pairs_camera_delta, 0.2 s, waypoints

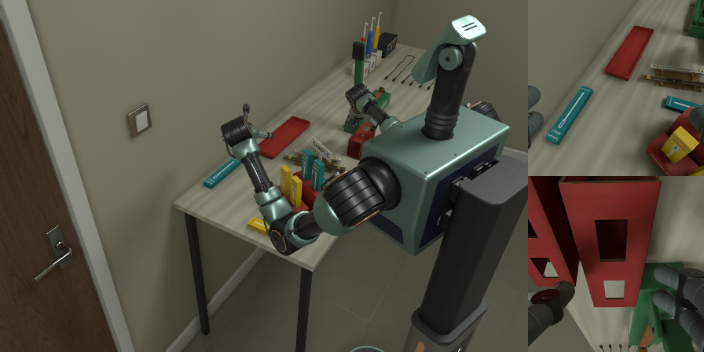R 410 -203 1919, 26 42 87, -86 -31 41, 65, tips 0 -43 146, 12 39 147, -12 38 147. L -47 -142 1503, 12 -8 99, 98 17 -10, 122, tips 0 70 145, 12 -69 147, -12 -69 147. Base. Camera 1130, 0 -79 -61

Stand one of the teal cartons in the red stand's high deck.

R: position x=-23 y=-6 z=-41 rotation rx=-3.6 ry=-7.2 rz=-8.7 grip=+8 thumb thumb_x=+0 thumb_y=-2 thumb_z=+0 index index_x=+0 index_y=+5 index_z=+0 middle middle_x=+0 middle_y=+5 middle_z=+0 | L: position x=+0 y=+0 z=+0 grip=+1 thumb thumb_x=+0 thumb_y=+1 thumb_z=+0 index index_x=+0 index_y=+0 index_z=+0 middle middle_x=+0 middle_y=-1 middle_z=+0 | base forward=+0 left=+0 turn_left=+0.0
